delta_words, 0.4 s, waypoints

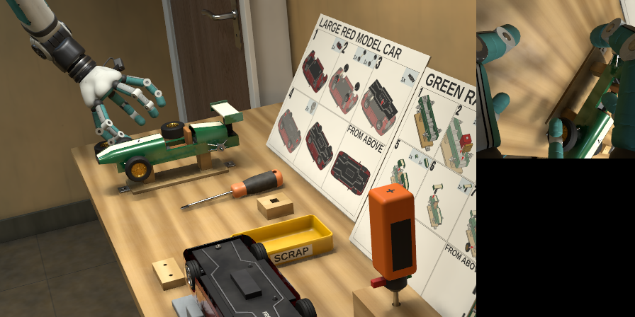R -273 547 1589, 63 77 -11, 13 -24 -96, 114, tips 0 -66 146, 61 -20 147, 38 53 147, -38 52 146, -62 -20 147. Base. Camera 628, -4 38 92, 99 11 0

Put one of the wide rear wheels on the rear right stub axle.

R right 23 up 23 away 83 tipaway 15 cw 9 tipright 16 open 2t500499500i501499500m501501500r500501500l499499500 B500500500
